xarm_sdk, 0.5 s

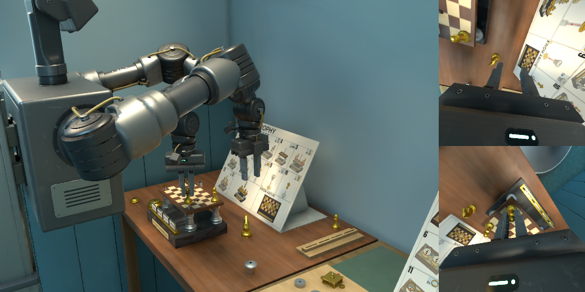R 384 60 159, 1 0 -100, -88 48 0, 13. L 591 40 172, 1 0 -100, 100 8 1, 37. Base. Camera -112 -1057 674, 46 84 -30, 87 -49 -4
right.set_servo_cartesian([383.5, 60.3, 158.7, -179.8, 0.3, -118.7])
right.set_gripper_position(100)
left.set_servo_cartesian([591.0, 40.3, 172.2, 179.7, -0.1, 94.3])
left.set_gripper_position(285)
base.move(0.0, 0.0, 0.0)

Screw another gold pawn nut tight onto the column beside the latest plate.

right.set_servo_cartesian([384.5, 61.8, 148.4, -179.9, -0.2, -118.7])
right.set_gripper_position(3)
left.set_servo_cartesian([590.9, 40.2, 172.1, 179.7, -0.1, 94.3])
